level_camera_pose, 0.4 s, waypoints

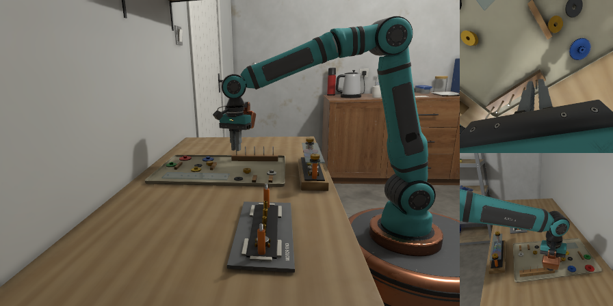R 10 305 1142, 0 100 0, -85 0 52, 10. Camera 1160, -1 27 96, 100 5 0
R502576535500600500415500552010

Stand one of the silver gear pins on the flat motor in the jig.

R503563535500600500415500552000
